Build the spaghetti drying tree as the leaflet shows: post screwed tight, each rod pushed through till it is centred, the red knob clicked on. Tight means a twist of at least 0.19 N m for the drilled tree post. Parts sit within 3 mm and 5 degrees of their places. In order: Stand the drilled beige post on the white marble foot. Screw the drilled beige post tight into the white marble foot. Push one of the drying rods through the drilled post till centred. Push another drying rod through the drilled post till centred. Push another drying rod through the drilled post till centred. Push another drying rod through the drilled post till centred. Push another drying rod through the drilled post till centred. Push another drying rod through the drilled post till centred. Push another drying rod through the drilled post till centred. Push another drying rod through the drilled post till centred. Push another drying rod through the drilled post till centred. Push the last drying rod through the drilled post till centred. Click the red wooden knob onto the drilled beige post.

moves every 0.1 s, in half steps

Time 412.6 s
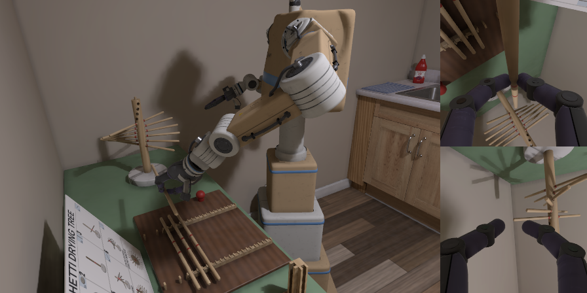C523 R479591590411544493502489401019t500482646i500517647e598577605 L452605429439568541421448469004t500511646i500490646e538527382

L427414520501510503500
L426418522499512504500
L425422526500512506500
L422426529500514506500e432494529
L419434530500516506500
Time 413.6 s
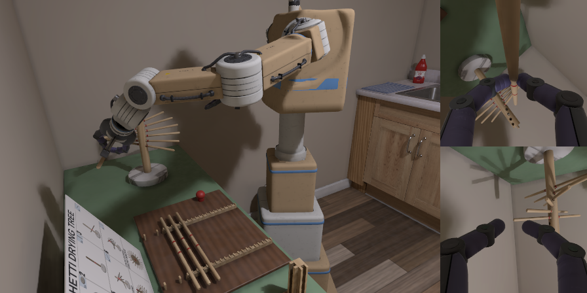C523 R479591590411544493502489401019t500482646i500517647e598576605 L413578442446562557420440489004t500511646i500490646e507525400

L499496504499500502500
hold
hold
B500500495
B501501482
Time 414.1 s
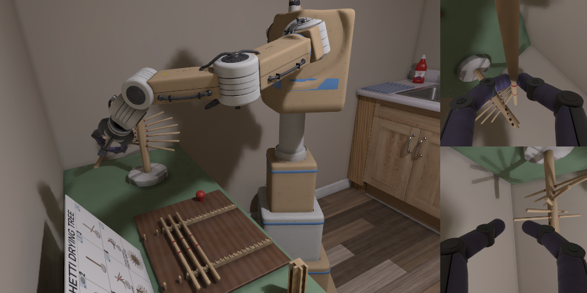C523 R479591590410544494502489401019t500482646i500517647e598576605 L412578443446561558421440490004t500511646i500490646e506525400

B501502464
B501503449
B501503440
B502503440
B501503447
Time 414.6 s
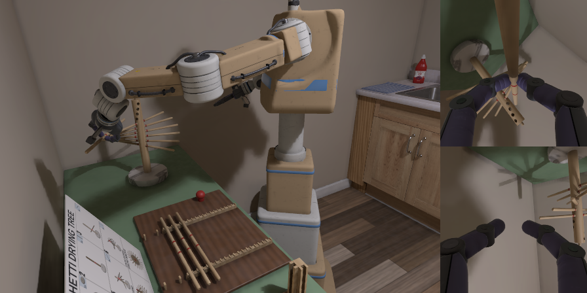C523 R492591603411544509484489402019t500482646i500517647e612576596 L400578470457561566420440504004t500511646i500490646e485525411

B501503460
B501501480
hold
hold
hold
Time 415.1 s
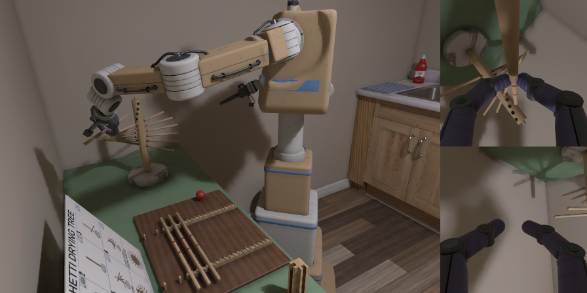C523 R498591608412544516477489403019t500482646i500517647e617576592 L396578482462561569421440510004t500511646i500490646e476525417

L497508510502504500500
L492522517504508502500
L495536526504510502500
L503542527504508502500
L508534531504506502500
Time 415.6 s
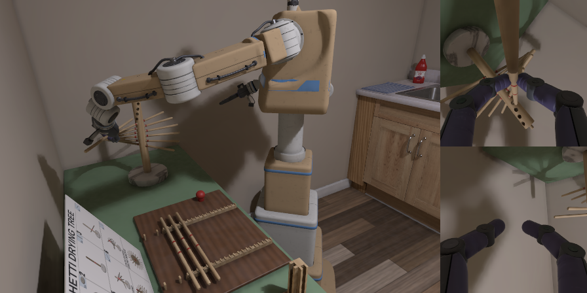C523 R497591608412544516477489403019t500482646i500517647e616576592 L395586487466559573422439513004t500511646i500490646e474529424

L508516531
L507504523502500500500
hold
L504496502500500500500
hold
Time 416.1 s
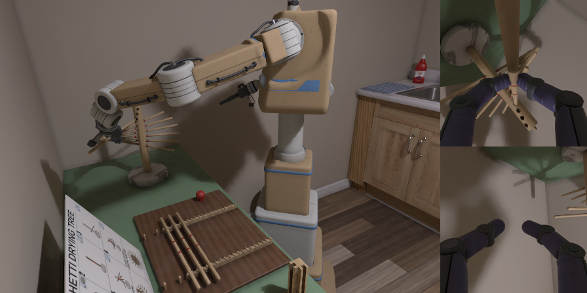C523 R498591608412544516477489403019t500482646i500517647e617576592 L396587490466558574422438513004t500511646i500490646e473531426

hold
L505498505
L507498509
L507498511
L507498511t500487494i500517492
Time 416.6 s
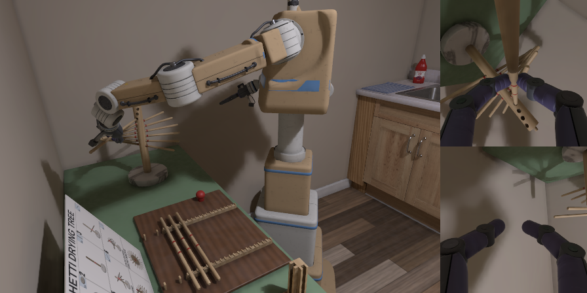C523 R498591608412544516477489403019t500482646i500517647e617576592 L396588492466558574422438513004t500511646i500490646e473531426

L506498513
L506498513
L507498511
L507498511
L505496511
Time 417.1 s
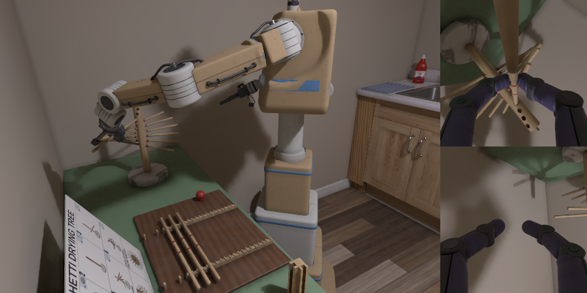C523 R498591608412544516477489403019t500482646i500517647e617576592 L397588495467558574422438513004t500511646i500490646e473532426

L505496511
L505496511
L505496511
L505496509
hold
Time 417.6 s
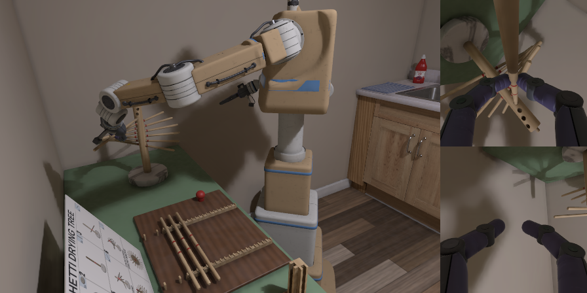C523 R498591608412544516477489403019t500482646i500517647e617576592 L397588497467558574422438513004t500511646i500490646e473532427

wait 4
L504496499
hold
hold
hold
L504496513
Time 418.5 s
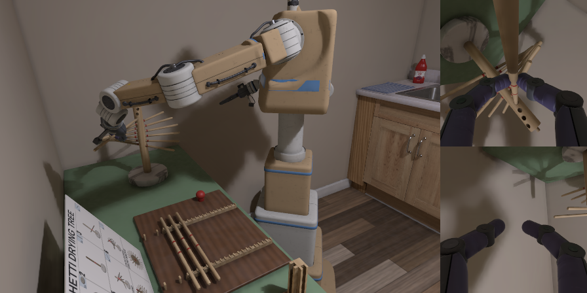C523 R498591608412544516477489403019t500482646i500517647e617576592 L397588497466558574422438513004t500511646i500490646e473532427

L507496525
L509496541
L509494552
L512494562
L514496566
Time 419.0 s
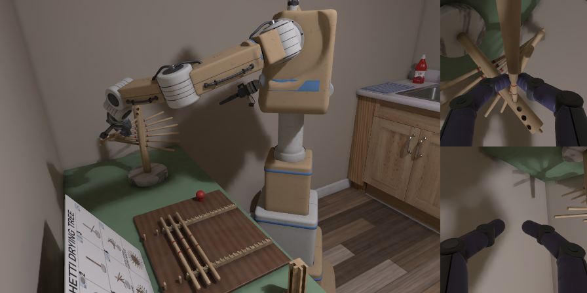C523 R498591608412544516477489403019t500482646i500517647e617576592 L399588509467558574422438513004t500511646i500490646e472533431

L515498569
L517496573
L517496571
L517496573
L515496571
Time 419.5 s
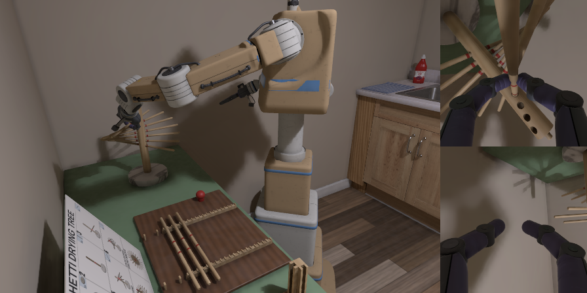C523 R498591608412544516477489403019t500482646i500517647e617576592 L402588528467558574422438513004t500511646i500490646e470535441

L514496564500500500500
L513496552
L513496542
L508498529
L506498519
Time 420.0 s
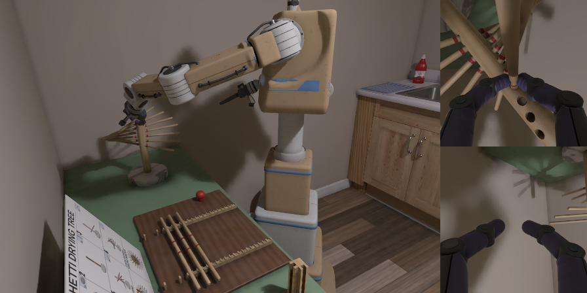C523 R498591608412544516477489403019t500482646i500517647e617576592 L404588539467558574422438514004t500511646i500490646e469536450

L505496509
hold
L502496498
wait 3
Lt500493498i500509497
Lt500501500i500501500
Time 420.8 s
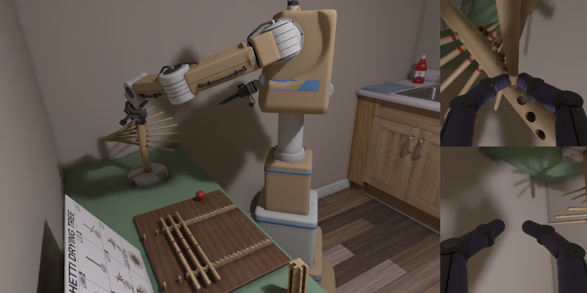C523 R498591608412544516477489403019t500482646i500517647e617576592 L405588540467558574422438513005t500511646i500490647e469536451

Lt500502500i500498500
Lt500504499i500496499
Lt500506499i500493499
hold
Lt500503500
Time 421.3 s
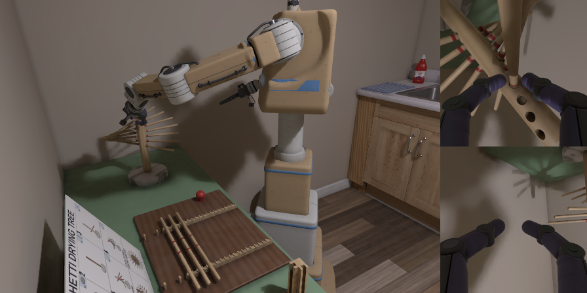C523 R498591608412544516477489403019t500482646i500517647e617576592 L404588540467558574422438513018t500518645i500483646e469536451

hold
L508490497t500500501i500500501
L517478492
L528462485
L537450477
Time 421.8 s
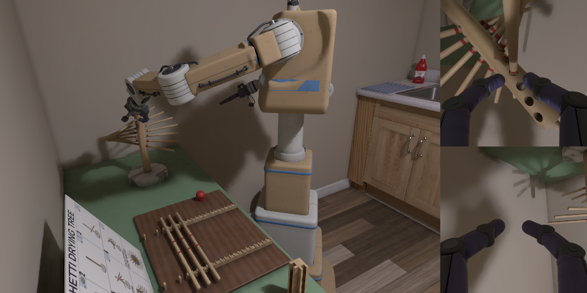C523 R498591608412544516477489403019t500482646i500517647e617576592 L408583538466558574422438513019t500518646i500482647e469535446

L533454478
L520474486
hold
hold
hold
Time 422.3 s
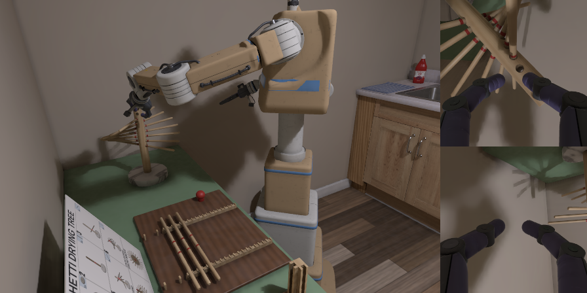C523 R498591608412544516477489403019t500482646i500517647e617576592 L411578536467558574422438513019t500518646i500483647e469534440

L491514511494498501500
L479530520488494502500
L477534521488494502500
L480530516490494503500
L485524510
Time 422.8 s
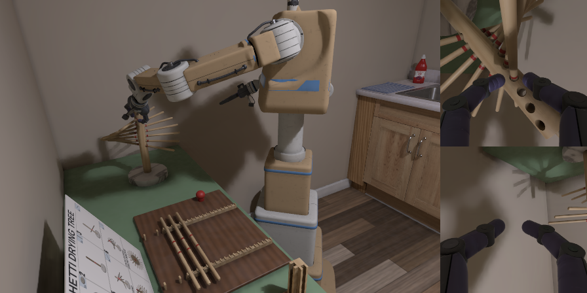C523 R498591608412544516477489403019t500482646i500517647e617576592 L406586540463564568423439516019t500518646i500483647e468534450

L487518506
L494508503
hold
hold
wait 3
Lt500494500i500506500
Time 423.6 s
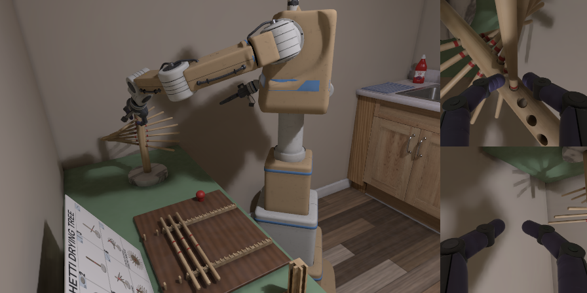C523 R498591608412544516477489403019t500482646i500517647e617576592 L404588541463564568423438515019t500518646i500483647e468534453

hold
Lt500494500i500506500
Lt500494500i500506500
Lt500494500i500506500
Lt500497499i500505498
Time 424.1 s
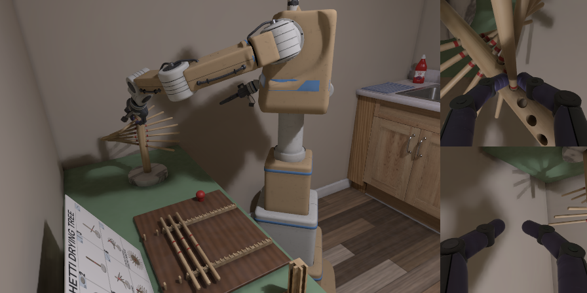C523 R498591608412544516477489403019t500482646i500517647e617576592 L404588540463564568423438515006t500511647i500488648e468534453

Lt500494496i500511494
Lt500491494i500516491
Lt500490495
Li500515494
Lt500490496i500514494
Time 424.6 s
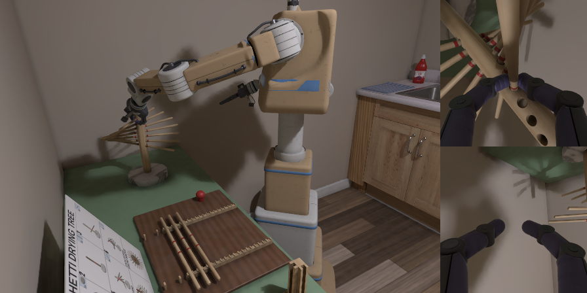C523 R498591608412544516477489403019t500482646i500517647e617576592 L404588541463564568423438515004t500511646i500490646e468534453

Lt500491496i500512495
Lt500494498i500508497
Lt500495499i500507498
hold
Lt500495498
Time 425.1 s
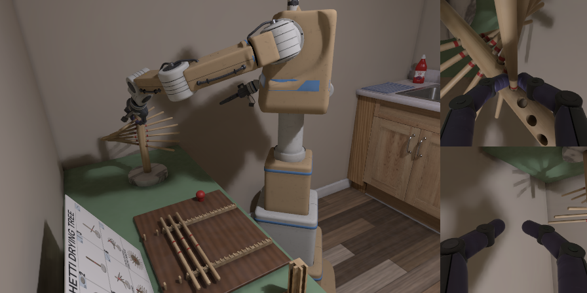C523 R498591608412544516477489403019t500482646i500517647e617576592 L404588541463564568423438515006t500511646i500489647e468534453

Li500508497
hold
hold
L502498496
hold
hold
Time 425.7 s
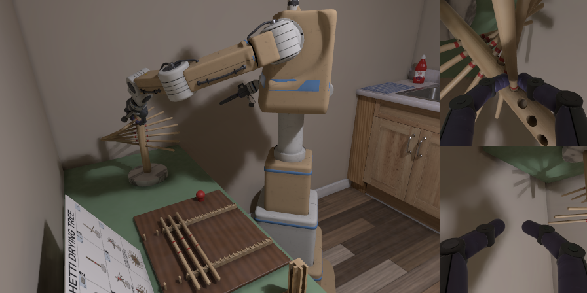C523 R498591608412544516477489403019t500482646i500517647e617576592 L404588540463564568423438515006t500511646i500489647e468534453

L502496498
hold
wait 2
Lt500496499i500506498
Lt500499499i500502499
Lt500501500i500499500
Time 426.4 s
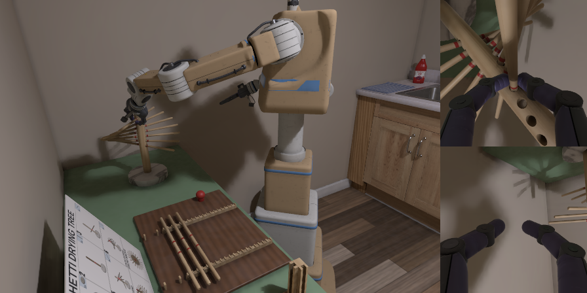C523 R498591608412544516477489403019t500482646i500517647e617576592 L404588540463564568423438515007t500512646i500489647e468534453

Lt500503500i500497500
Lt500505500i500495500
Lt500507500i500493500
Lt500504500i500495500
Li500498500
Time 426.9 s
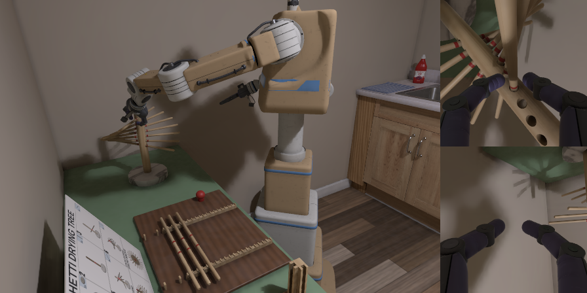C523 R498591608412544516477489403019t500482646i500517647e617576592 L404588540463564568423438515020t500518646i500482647e468534453

L504494499
L513484496
L524470489
L533454480
L536448474
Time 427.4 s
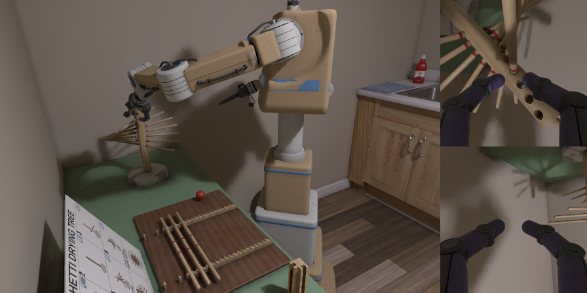C523 R498591608412544516477489403019t500482646i500517647e617576592 L409581537462563567423438515020t500518646i500482647e468533447

L525464481
hold
hold
hold
L506468467500494498500
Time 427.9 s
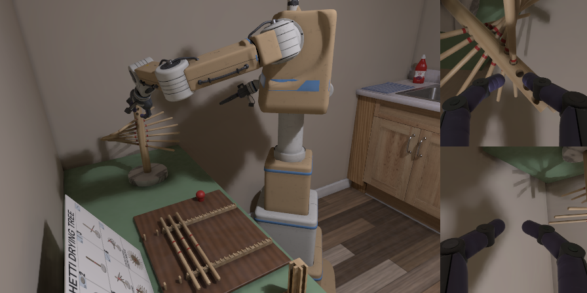C523 R498591608412544516477489403019t500482646i500517647e617576592 L411579536463564567423439515020t500518646i500482647e468532443

L511444431500486498500
L520448408501482496500
L531472401499484496500
L537488398499484496500
L541498400499484494500
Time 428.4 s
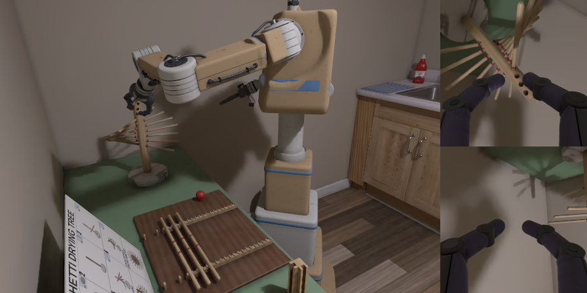C523 R498591608412544516477489403019t500482646i500517647e617576592 L417570511454565561420441503020t500518646i500482647e474528423

L545508401501484494500
L547516403501484496500
L551524406501484496500
L552530410499486496500
L554538412499486496500
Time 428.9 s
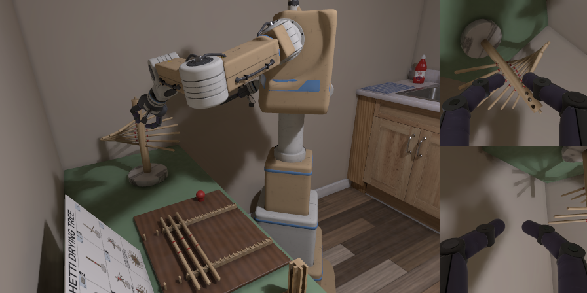C523 R498591607412544516477489403019t500482646i500517647e617576592 L429576486449567554418444491020t500518646i500482647e489526402

L553542414501486496500
L553544416501486496500
L552546422501488496500
L554550424501490496500
L554554424500490498500
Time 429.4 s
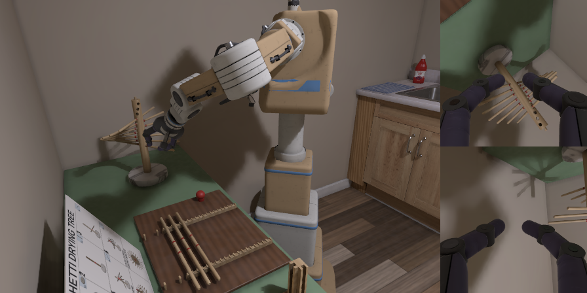C523 R498591607412544516477489403019t500482646i500517647e616577592 L442589465445569548417447482020t500518646i500482647e507519388

L554554426500488498500
L554558428502488498500
L555560431502488498500
L555562431500490498500
L555562433500490498500
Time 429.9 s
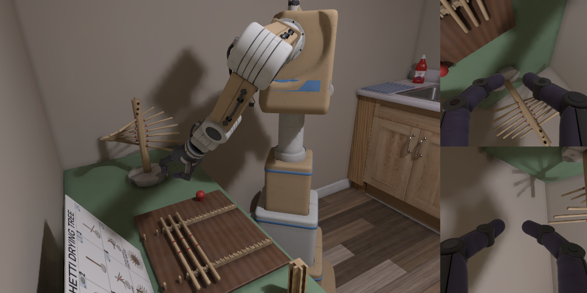C523 R498591607412544516477489403019t500482646i500517647e616577592 L456606446442570543418449473020t500518646i500482647e515513385

L553564436500490500500
L552566438500490500500
L554568438500490498500
L554570438500490498500
L554572442500490498500
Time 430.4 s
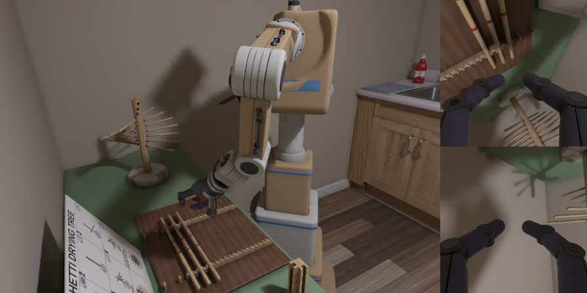C523 R498591607412544516477489403019t500482646i500517647e616577593 L470624429440570538420450466020t500518646i500482647e515521385

L553572446500490500500
L553574448500492500500
L553576450500492498500e505578521
L548572454500492498500
L530542474
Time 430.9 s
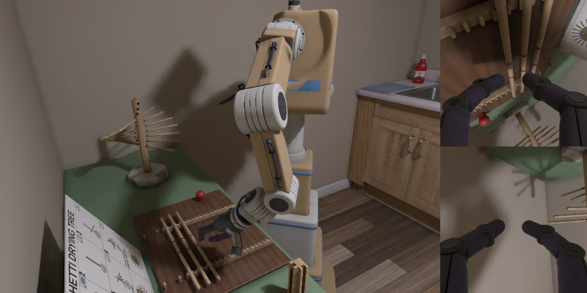C523 R498591607412544516477489403019t500482646i500517647e616576593 L483644415439571536422452461020t500518646i500482647e517539390

L513516490
L502500500
hold
hold
hold
L498496502
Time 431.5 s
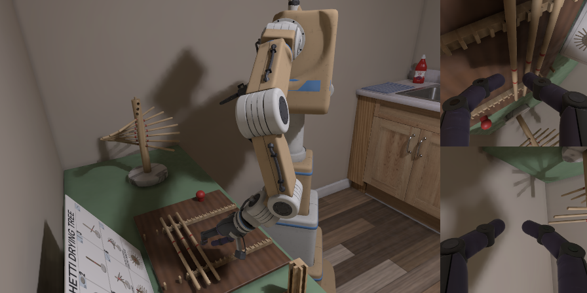C523 R498591607412544516477489403019t500482646i500517647e616576592 L483645415438571535422452460020t500518646i500482647e518542390

L496498501
L498498502
hold
hold
L489516511
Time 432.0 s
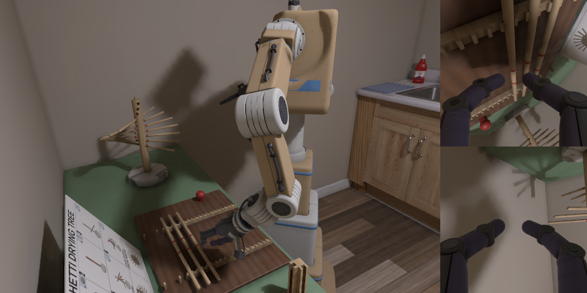C523 R498591607412544516477489403019t500482646i500517647e616576592 L483645415439571534422452460020t500518646i500482647e518542390

L475532519498498500500
L473532519
L478522515
L484516512
L487514508
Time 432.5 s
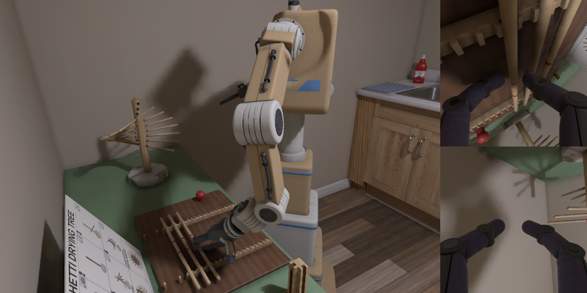C523 R498591607412544516477489403019t500482646i500517647e616576592 L476652419438571534422451460020t500518646i500482647e516548394

L493508505
hold
hold
Lt500494500i500506500
hold
Lt500494500i500507500
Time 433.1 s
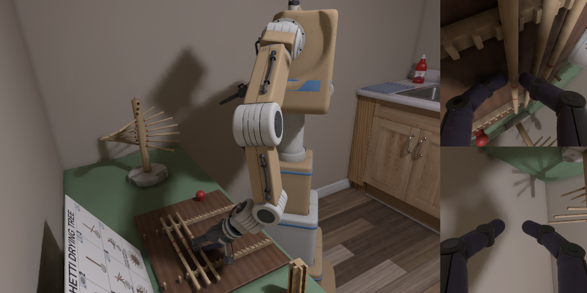C523 R498591607412544516477489403019t500482646i500517647e616576592 L476653419438571533422452460010t500513646i500487647e516549395

Lt500494499i500507499
Lt500499499i500507499
Lt500497499i500505498
Lt500493497i500512495
Lt500487495i500516492
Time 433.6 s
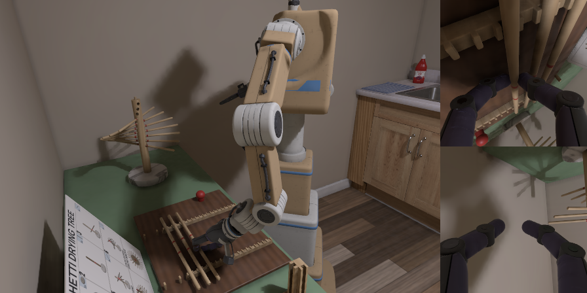C523 R498591607412544516477489403019t500482646i500517647e616576592 L476653419438571533422452460005t500512646i500490647e516549395

Lt500487494i500518491
Lt500487494i500518491
hold
hold
L502484502
L500466502
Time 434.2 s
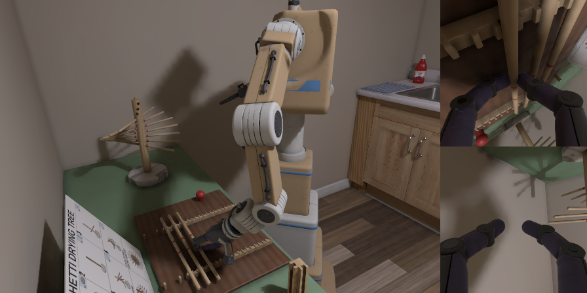C523 R498591607412544516477489403019t500482646i500517647e616576592 L476653419438571533422452460004t500511646i500490647e516548394

L494442503
L487422504500502502500
L479406507502504502500
L470400510502506502500
L462396513501508504500
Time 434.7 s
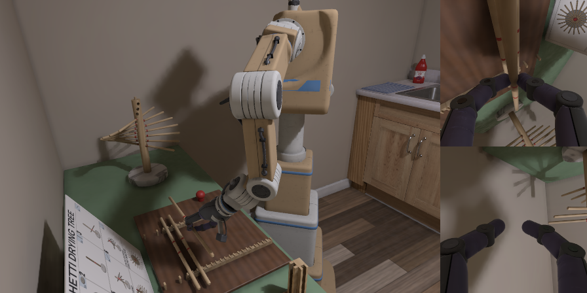C523 R498591607412544516477489403019t500482646i500517647e616576592 L471633420438571534422451461004t500511646i500490647e515529387

L458398517501508504500
L455400520501508504500
L451400524501510504500
L448404526501510504500
L448406530501510504500
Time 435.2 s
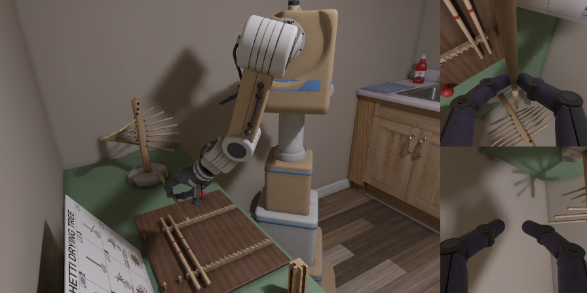C523 R498591607412544516477489403019t500482646i500517647e616576592 L459607426438568539421448467004t500511646i500490647e519508384

L445408537501510504500
L442412543501510504500e516474500
L440418547501510504500e510490499
L437422552501510504500
L437430562501512504500
